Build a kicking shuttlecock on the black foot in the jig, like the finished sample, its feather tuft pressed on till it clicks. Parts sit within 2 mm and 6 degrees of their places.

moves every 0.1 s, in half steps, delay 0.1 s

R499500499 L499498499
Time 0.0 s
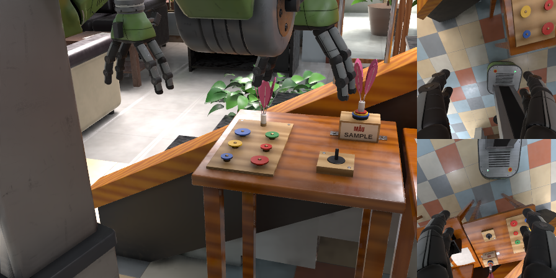C525 R536554426500600500417500556126t518426647i518574647m482574647r482426647e506512358 L458569487500600500583500444126t518574647i518426647m482426647r482574647e427525419

hold
Re500498500 Le501512501
hold
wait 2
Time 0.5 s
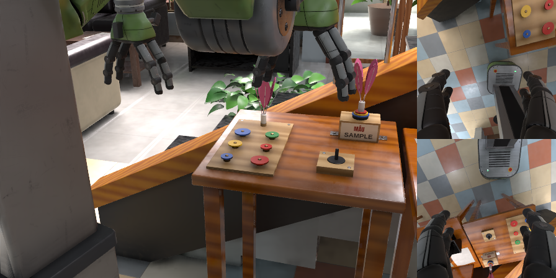C525 R536554426500600500417500556126t518426647i518574647m482574647r482426647e506512358 L458569487500600500583500444126t518574647i518426647m482426647r482574647e427526419

hold
B501501501
B504507504
B511519511
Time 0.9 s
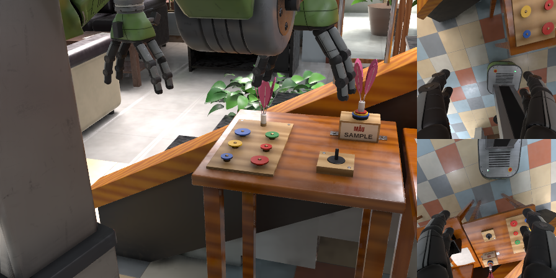C525 R536554426500600500417500556126t518426647i518574647m482574647r482426647e506512358 L458569487500600500583500444126t518574647i518426647m482426647r482574647e427526420

R497498503 L497502503 B518533518
B524544524
B528551528
B530556531
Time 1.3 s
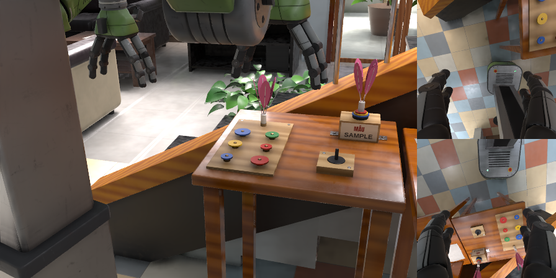C525 R526554443500600500414499552126t518426647i518574647m482574647r482426647e500512372 L445569500500600501586501448126t518574647i518426647m482426647r482574647e419526430

B530556532
B528553530
B525545526
B520536521
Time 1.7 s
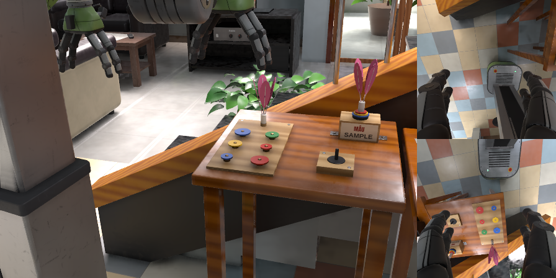C525 R506554474500600499410500544126t518426647i518574647m482574647r482426647e488512399 L421570523500600499590500456126t518574647i518426647m482426647r482574647e401526449

B514524514
B506511506
hold
hold
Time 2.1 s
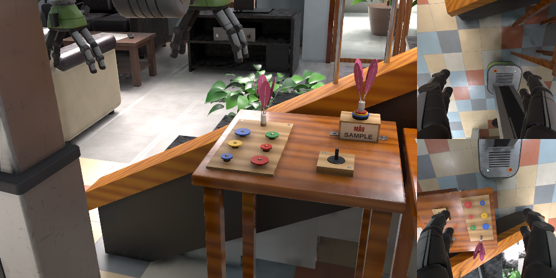C525 R498554484500600499409501541126t518426647i518574647m482574647r482426647e481512411 L411570531500600499591499459126t518574647i518426647m482426647r482574647e392526458

hold
hold
hold
hold
